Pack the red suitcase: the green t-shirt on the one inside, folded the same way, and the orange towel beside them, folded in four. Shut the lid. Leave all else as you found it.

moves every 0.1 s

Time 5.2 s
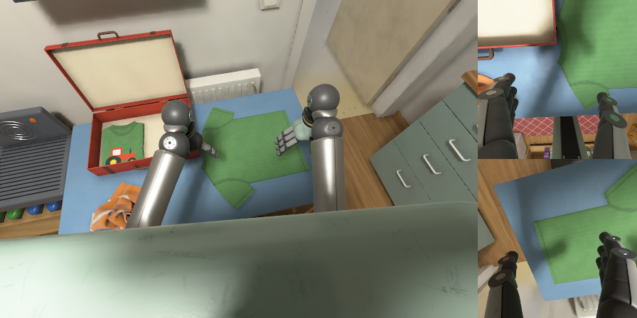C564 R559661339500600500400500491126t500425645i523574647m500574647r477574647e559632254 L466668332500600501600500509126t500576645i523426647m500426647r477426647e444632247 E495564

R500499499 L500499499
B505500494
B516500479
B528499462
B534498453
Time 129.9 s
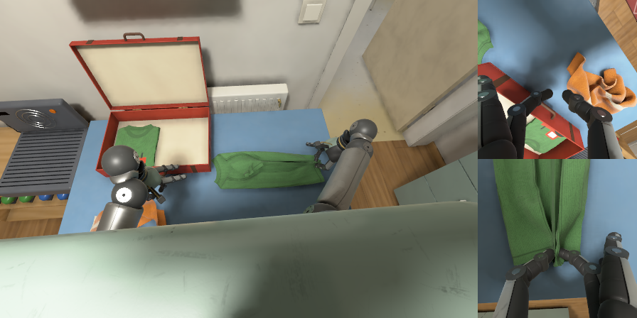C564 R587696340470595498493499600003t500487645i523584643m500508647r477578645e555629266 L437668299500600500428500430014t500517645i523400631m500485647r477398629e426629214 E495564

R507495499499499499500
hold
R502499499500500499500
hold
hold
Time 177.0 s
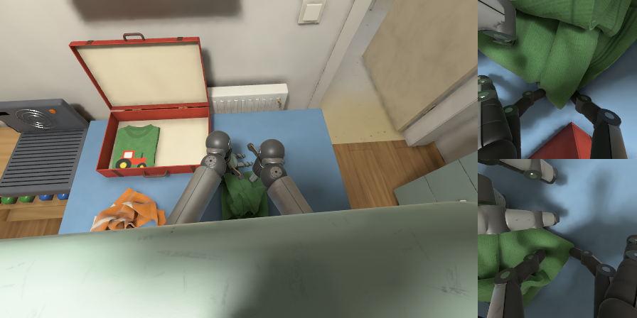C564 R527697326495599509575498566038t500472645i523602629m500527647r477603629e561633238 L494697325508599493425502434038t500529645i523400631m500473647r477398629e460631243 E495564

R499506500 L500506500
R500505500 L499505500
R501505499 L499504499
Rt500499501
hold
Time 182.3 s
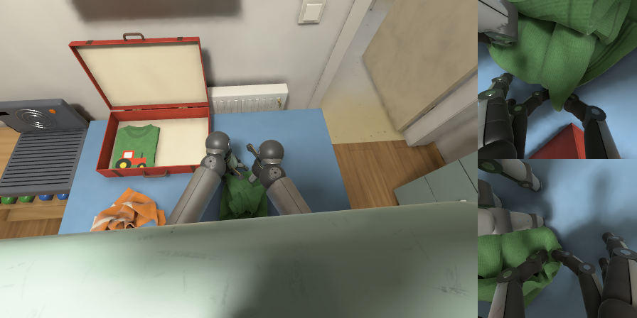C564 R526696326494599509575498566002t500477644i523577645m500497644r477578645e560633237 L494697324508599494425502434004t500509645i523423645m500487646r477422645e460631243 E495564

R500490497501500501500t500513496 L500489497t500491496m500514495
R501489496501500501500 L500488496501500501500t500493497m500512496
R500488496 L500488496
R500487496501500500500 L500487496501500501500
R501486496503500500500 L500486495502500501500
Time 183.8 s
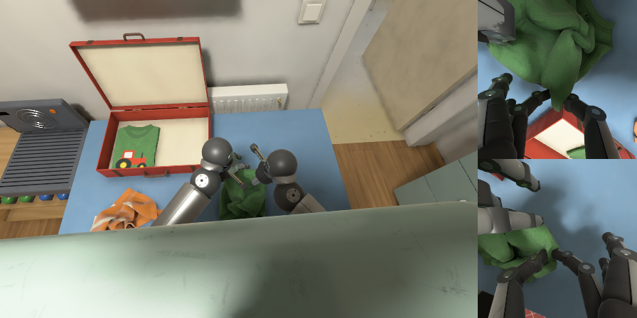C564 R527674317492595529575487565002t500477644i523577645m500497644r477578645e584631232 L495673316505599514425513436005t500510645i523423645m500487647r477422645e442633235 E495564

R500486496505500500500 L500485495504500501500
R500487496504500500500 L500486495504500501500
R500488496503500501500 L500488496503500500500
R500492497 L500493498
L500497499501500500500
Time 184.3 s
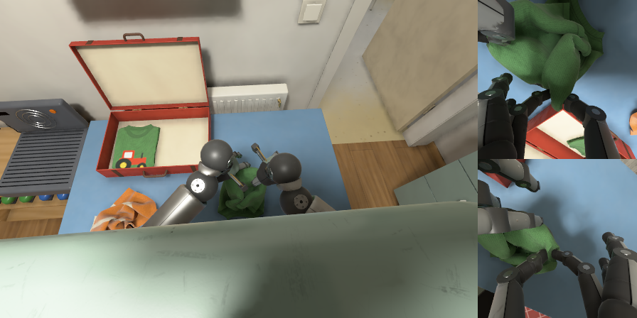C564 R527668316491593534575484564002t500477644i523577645m500497644r477578645e594628236 L495668315505598519425516436005t500510645i523423645m500487647r477422645e436633237 E495564

hold
hold
hold
hold
hold
R499496499503500500500 L499496498502500500500
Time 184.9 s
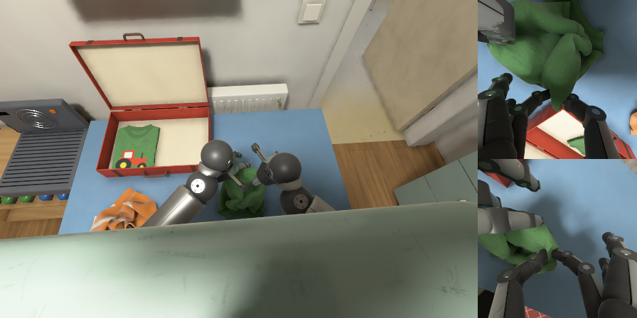C564 R527668316491593535575484564002t500477644i523577645m500497644r477578645e594628236 L495668315505598520425516436005t500510645i523423645m500487647r477422645e436632237 E495564

R498492498504500500500 L499493498504500500500
R498490499505500500500 L498491499505500500500
R498490499505500500500 L498491499505500500500
R496489499506500501500 L498489499506500500500
R495488498507500501500 L497488498506500500500
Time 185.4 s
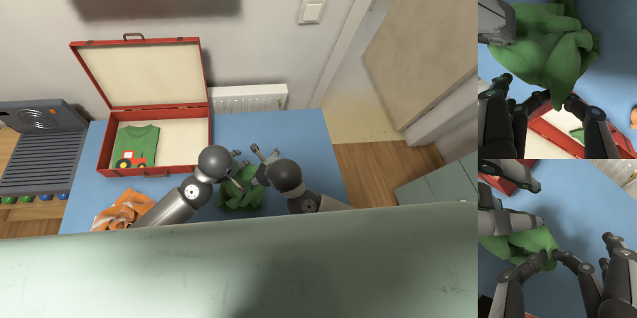C564 R525663316490589544576478562002t500477644i523577645m500497644r477578645e607622249 L494663315504595530425522438005t500510645i523423645m500487647r477422645e428631239 E495564

R494487498507499501500 L496488498506500501500
R496487499507499501500 L496488499507500501500
R492489498506499501500 L496489500507500500500
R494490499507500501500e508462556 L496490501507500500500
R494490500507500501500t500513496e501460555 L496491503507500500500
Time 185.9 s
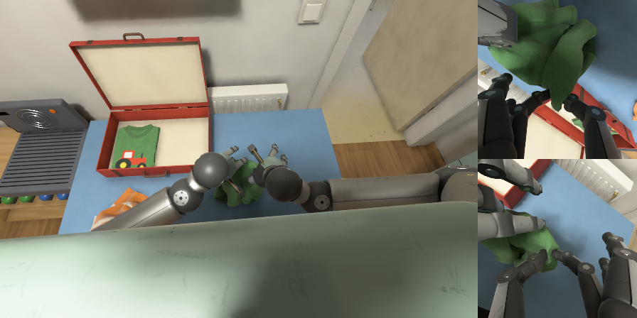C564 R523657317489582556576470558002t500477644i523577645m500497644r477578645e617602280 L492657315503591542424529441005t500510645i523423645m500487647r477422645e416626246 E495564

R496490503507500501500e493460552 L495490505508500500500
R495491503506500500500e486465545 L494490505507500500500
R495492505506500500500e484470537 L494491506507500500500
R495493505506500500500e484475529 L495493506506500500500
R496494505505500500500t500513496e485481522 L495493506505501501500
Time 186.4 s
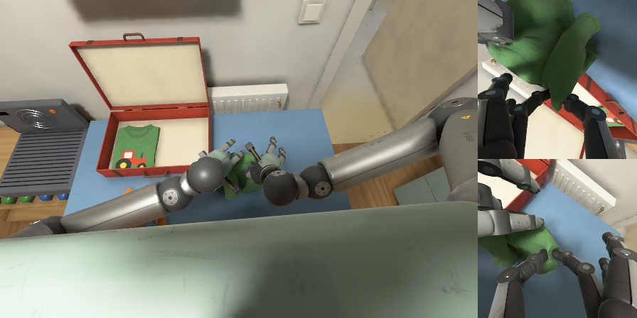C564 R521653320489575565576464555002t500477644i523577645m500497645r477578645e610582305 L490653319502585552424535445005t500509645i523423645m500487647r477422645e406619256 E495564

R498496503503500500500e490489513 L497495504504501500500
Rm500482489e497497504 L499498501502500500500
Re501502499
Rt500514496e502503498
R500499498e502502498
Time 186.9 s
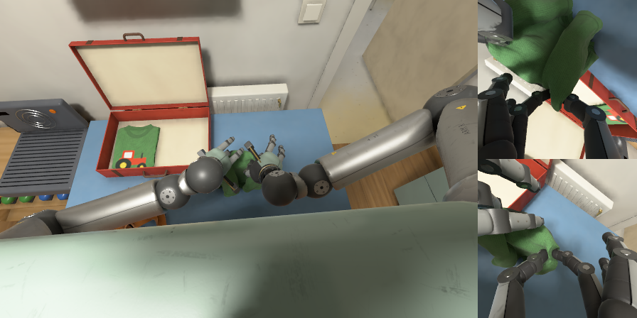C564 R521652321489574567576463554002t500478644i523577645m500498645r477578645e606579309 L489652320502584555424537447005t500509645i523423645m500487647r477422645e403616259 E495564

Re502502498 L500499499
Rt500514495e502502498
Rm500481489e502502498
hold
hold
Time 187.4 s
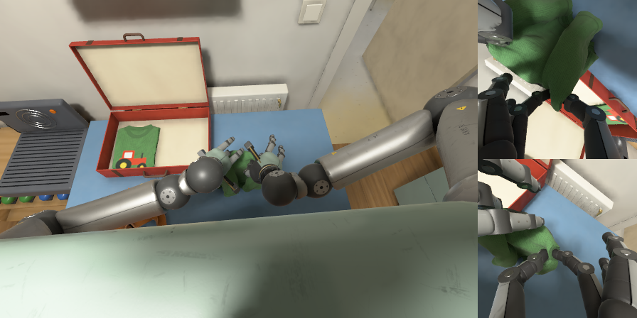C564 R521652321489574567576463554002t500478645i523577645m500498645r477578645e607579308 L489652320502584555424537447005t500509645i523423645m500487647r477422645e403616259 E495564

Rm500481488
R500498499 L500498499
R500493499e501495499 L500493499e501495499
R500485498e500486500 L500485499e501486499
R500478498e501481498 L500478499e501481499
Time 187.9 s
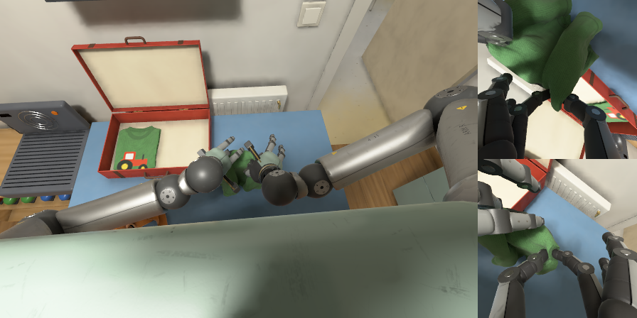C564 R521652321489574567576463554002t500478645i523577645m500498645r477578645e607580308 L489652320502584555424537447005t500509645i523423645m500487647r477422645e404618259 E495564

R500473498e505482495 L500473498e502481498
R500474499e504482496 L500474498e502481498
R500478499e501481498 L500478499e501480498
R500480499e500480499 L500480499e501480499
R500480499e501480499 L500479499e501480499
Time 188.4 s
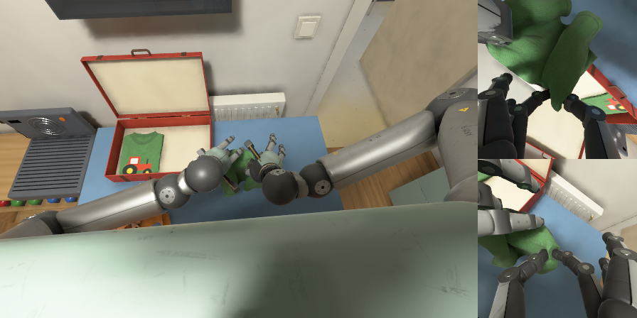C564 R521650321489574567576463554002t500478645i523577645m500498645r477578645e607580308 L489651320502584555424537447005t500509645i523423645m500487647r477422645e404618258 E495564

R500478499e501480499 L500478499e501480499
R500479499e501481499 L500479499e501480499
R500483498e498480501 L500483499e500479499
R500491498e497486502 L500491499e499485499
Re499496500
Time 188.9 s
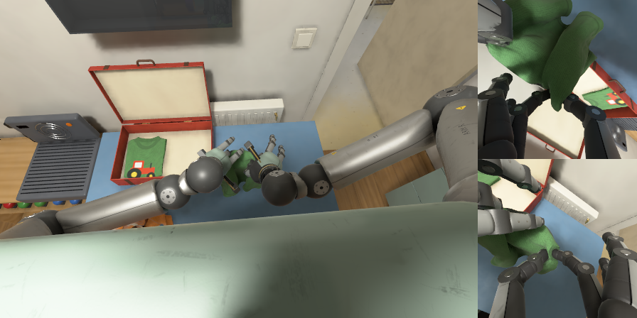C564 R521652322489574567576463554002t500478645i523577645m500498645r477578645e606579309 L489652320502584555424537447005t500509645i523423645m500487647r477422645e403616259 E495564

hold
hold
hold
hold
hold
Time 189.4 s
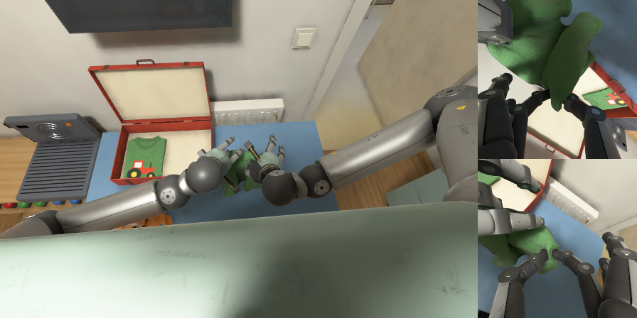C564 R521652321489574567576463554002t500478645i523577645m500498645r477578645e606579309 L489652320502584555424537447005t500509645i523423645m500487647r477422645e404616259 E495564

hold
hold
hold
hold
hold
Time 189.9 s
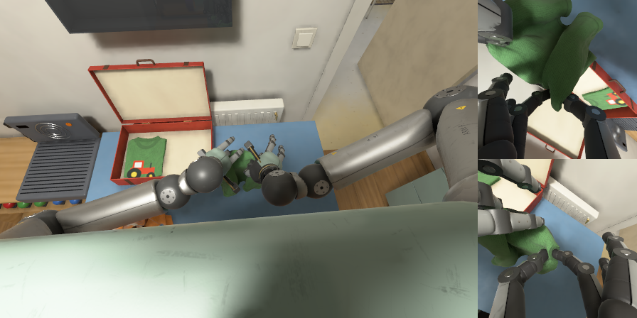C564 R521652321489574567576463554002t500478645i523577645m500498645r477578645e606579309 L489652320502584555424537447005t500509645i523423645m500487647r477422645e404616259 E495564

hold
hold
B500505500
B500517501
B501531501
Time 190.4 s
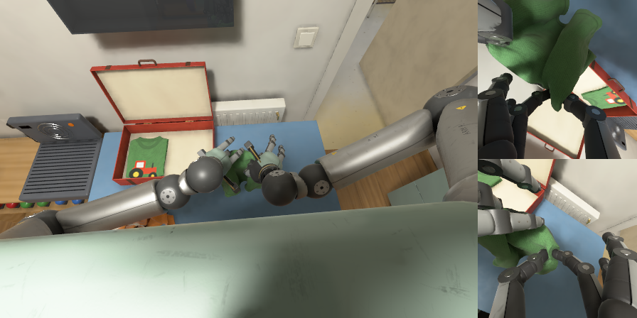C564 R520652321488574567576464554002t500478645i523577645m500498645r477578645e604579308 L488652320502584555424536447005t500509645i523423645m500487647r477422645e401616258 E495564

B501543502
R492499498 L492500498 B502552502
B502560503
B502561502
B501561502
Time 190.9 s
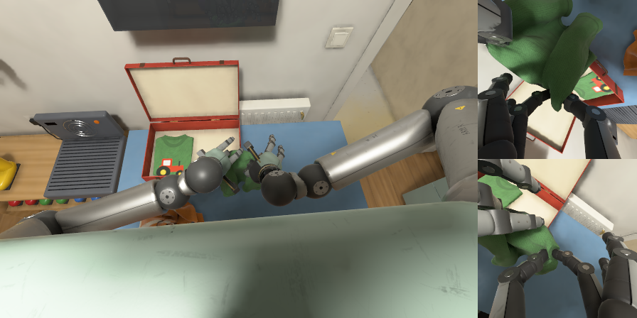C564 R521652321489574567576463554002t500478645i523577645m500498645r477578645e611579309 L489652320502584555424537447005t500509645i523423645m500487647r477422645e408616258 E495564

B501556502
B501550502
B501540502
B501528502
B501514501
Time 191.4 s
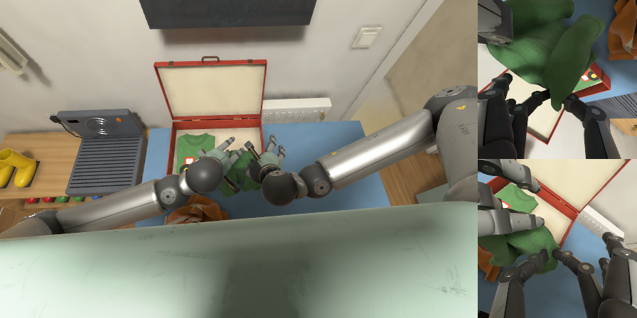C564 R522652321489574567576463554002t500478645i523577645m500498645r477578645e610579309 L490652320503584555424537447005t500509645i523423645m500487647r477422645e407616259 E495564

hold
hold
hold
hold
hold
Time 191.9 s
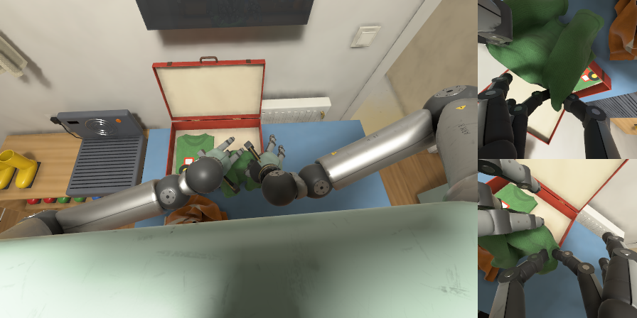C564 R520652321489574567576463554002t500478645i523577645m500498645r477578645e606579309 L489652320502584555424537447005t500509645i523423645m500487647r477422645e403616259 E495564

hold
hold
hold
hold
hold
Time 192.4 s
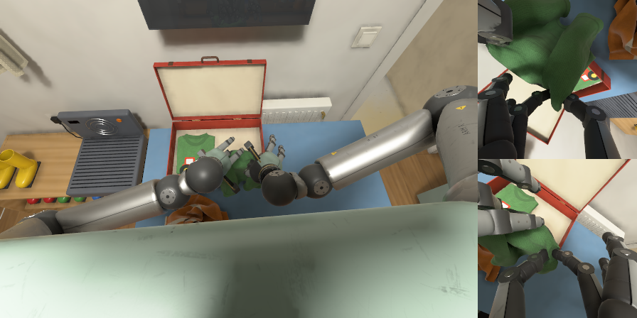C564 R521652321489574567576463554002t500478645i523577645m500498645r477578645e606579309 L489652320502584555424537447005t500509645i523423645m500487647r477422645e403616258 E495564

hold
hold
hold
hold
hold
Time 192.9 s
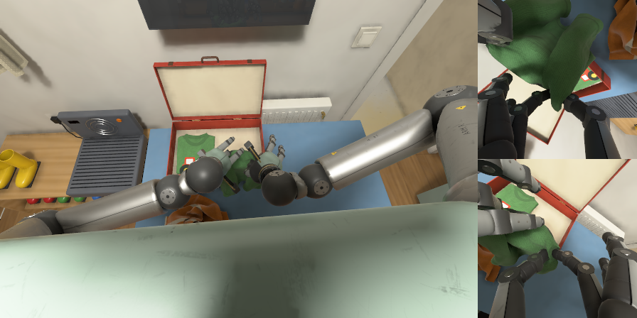C564 R521652321489574567576463554002t500478645i523577645m500498645r477578645e606579309 L489652320502584555424537447005t500509645i523423645m500487647r477422645e404616259 E495564

R497499502 L496499502
R494498505501500500500 L492498506
R493498507 L489498508501500500500
R491498509 L488498509
R490499511501501500500 L487498511502501500500
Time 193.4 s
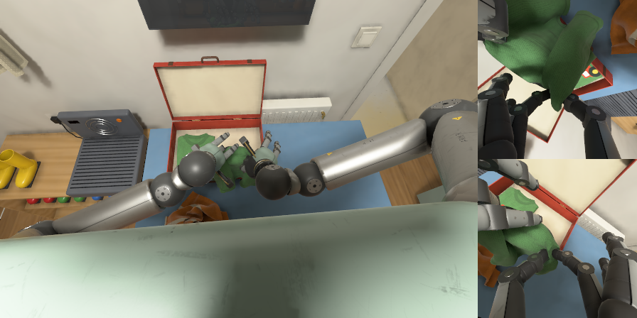C564 R517652325489573567576463553002t500478645i523577645m500498645r477578645e607584306 L484651324502583555424537447005t500509645i523423645m500487647r477422645e403618253 E495564

R488498513502501501500 L486497513
R485497514 L483497515
R484498515502500500500 L481498515501500500500
R483499516 L480499517502500501500
R480498519502501500500 L478499519502500501500t500492496m500514494
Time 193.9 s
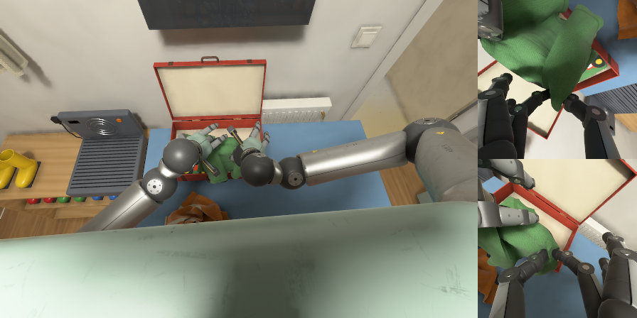C564 R508651335489572569577462552002t500478645i523577645m500498645r477578645e602594302 L474651334503582557423538449005t500509645i523423645m500487647r477422645e409624240 E495564

R477499521 L475498522502500500500t500493497m500513495
R473499523502500501500 L472499523502500500500t500492497m500514495
R469499525 L467499526t500491496m500516493
R465498528502500500500 L464499529502500500500t500492497m500514495
R465500529502500500500 L463500530m500514494
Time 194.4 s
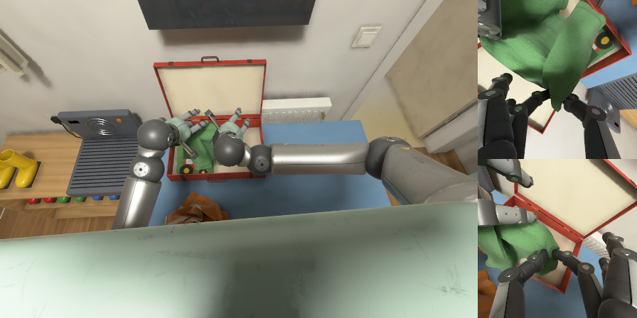C564 R492651349490570571577460550002t500478645i523577645m500498645r477578645e588606299 L457651348504581559423540450005t500509645i523423645m500487647r477422645e437633229 E495564

R465499529 L465499529502500501500t500491496m500516493
R469499527 L469499528t500489495m500519492
R475499524 L475499525t500491496m500516493
R480499521502500501500 L480498522501499500500t500493497m500513495
R485499518 L485498519
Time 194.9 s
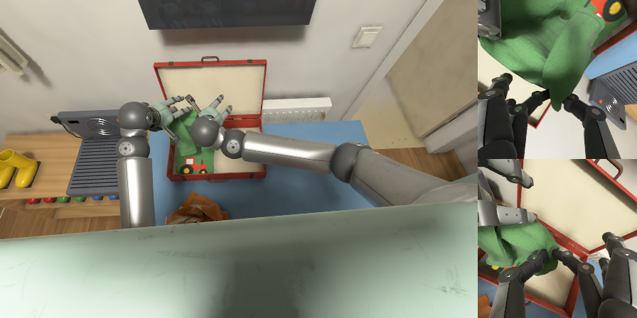C564 R478651363490568572577460549002t500478645i523577645m500498645r477578645e572611298 L443651362503580560423540450005t500509645i523423645m500487647r477422645e452633240 E495564

R488500517 L487500517
R489501516 L489501516
R491501514500499500500 L491501515
R492501513 L492501513
R494502511 L494501511
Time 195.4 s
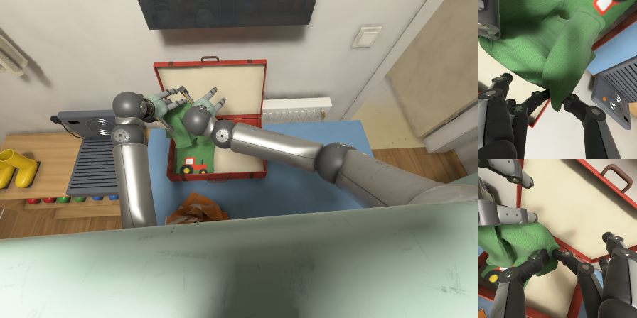C564 R472652372489569572577460550002t500478645i523577645m500498645r477578645e563611298 L437652371503580560423540450005t500509645i523423645m500487647r477422645e452631249 E495564

R496502510 L496501510
R498501508 L497502508
R500501507 L499501507
R500500504 L500500504
hold
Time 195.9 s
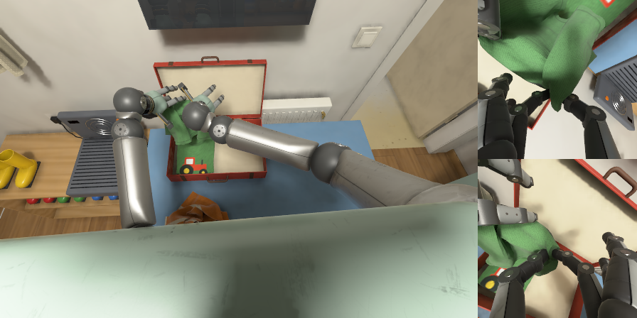C564 R471653376489568572577460550002t500478645i523577645m500498645r477578645e560611297 L436653375503580560423540450005t500509645i523423645m500487647r477422645e450630253 E495564

hold
hold
hold
hold
hold
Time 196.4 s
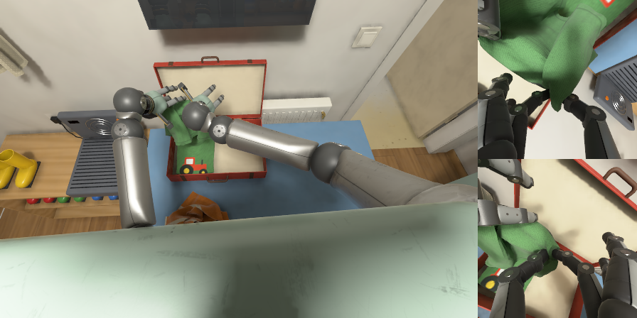C564 R471653376489568572577460550002t500478645i523577645m500498645r477578645e560611298 L436653375503580560423540450005t500509645i523423645m500487647r477422645e450630253 E495564

hold
hold
hold
hold
hold
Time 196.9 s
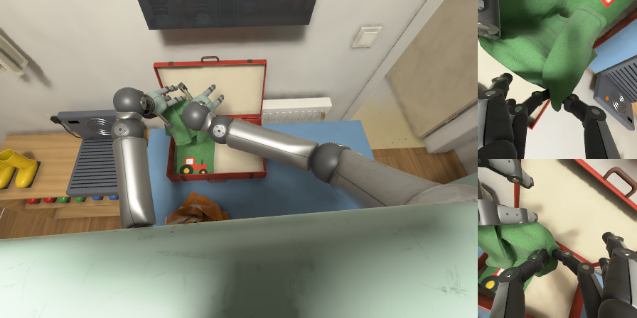C564 R471653376489568572577460550002t500478645i523577645m500498645r477578645e560611298 L436653375502580560423540450005t500509645i523423645m500487647r477422645e450630253 E495564

hold
hold
hold
hold
R501499499503500500500 L501499499503500500500
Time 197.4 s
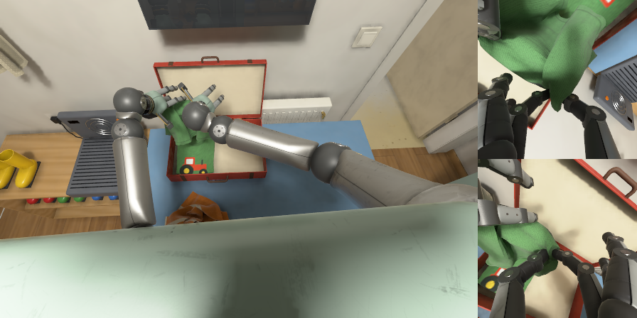C564 R471653376489568572577460550002t500478645i523577645m500498645r477578645e560611298 L436653375502579561423540451005t500509645i523423645m500487647r477422645e450630253 E495564

R502499499506500500500e505491510 L502499499506500500500
R503499499508500500500 L503500498507500501500
R504499499508500501500 L503500498508500501500e502503488
R503500499508500501500 L503499499509500501500
R503500500509500501500 L503499500510500500500
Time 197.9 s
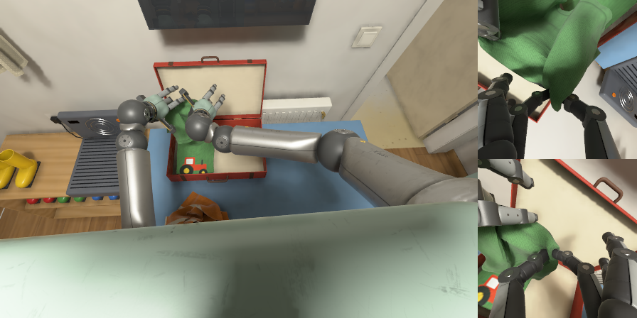C564 R472653376488557581577454543002t500478645i523577645m500498645r477578645e563606303 L437653375502570572422546457005t500509645i523423645m500486647r477422645e451632247 E495564

R503500501510500500500 L503500500511501500500
R503500500511500500500 L503500500511500501500
R503499500512500501500 L503500499511500501500
R503500500512500501500 L503500500511500501500
R503500501512501501500e484489507 L503501500512500501500
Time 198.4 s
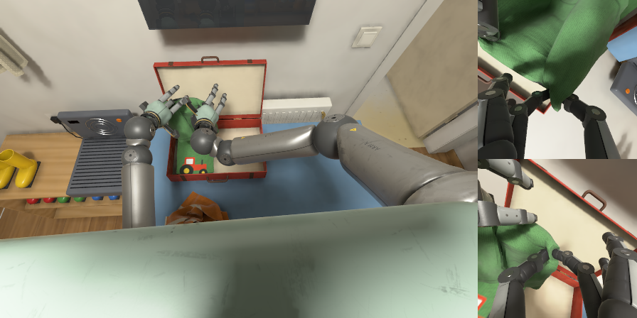C564 R473654377488539591578447533002t500478644i523577645m500498645r477578645e560600309 L439653376501554584422553467005t500509645i523423645m500486647r477422645e452633238 E495564

R503500501512501501500 L503501500513500501500
R502501501513500500500 L503501501513500500500
R502502500513500500500 L503501501513500500500
R502501501512500501500 L502501501512500501500
R502501501511500501500 L502502501511500501500
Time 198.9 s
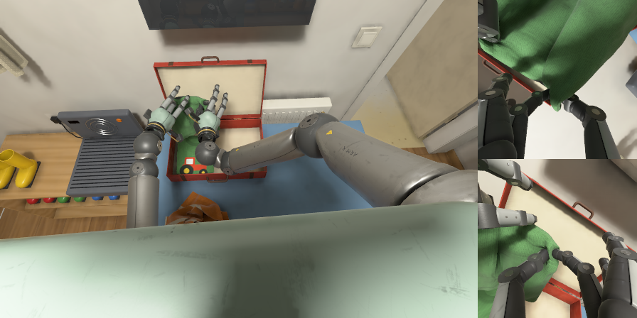C564 R474654378488519597579442521002t500478644i523577645m500498645r477578645e549598308 L440654377500535594421558479005t500509645i523423645m500486647r477422645e453633233 E495564

R502501501510500500500e485515484 L502502501511500501500
R502501501510500500500 L502501501510500500500
R503502501509501501500e486518480 L502501501509500500500
R502501500508500501500 L502501501508500501500
hold
